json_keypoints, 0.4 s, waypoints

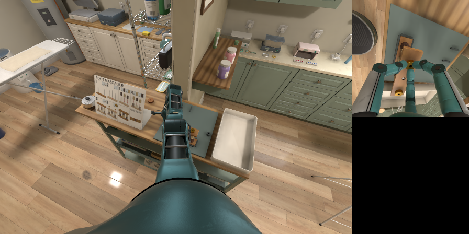R 607 87 170, 18 -11 -98, 86 -47 22, 13, tips 0 -17 151, 13 7 151, -11 7 150. Base. Camera 103 8 888, 61 7 -79, 12 -99 0
{"arm": {"points": [584.8, 101.2, 286.8, 592.7, 95.2, 166.1, 621.0, 79.7, 173.2], "thumb": [0.0, -16.9, 151.5], "index": [12.7, 7.3, 151.0], "middle": [-11.3, 6.5, 150.4]}, "base": [0.0, 0.0, 0.000]}

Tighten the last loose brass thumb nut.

{"arm": {"points": [606.7, 115.6, 284.8, 608.6, 100.0, 165.4, 610.3, 80.6, 169.7], "thumb": [0.0, 3.8, 140.0], "index": [-12.3, -7.4, 133.0], "middle": [11.8, -7.5, 133.1]}}
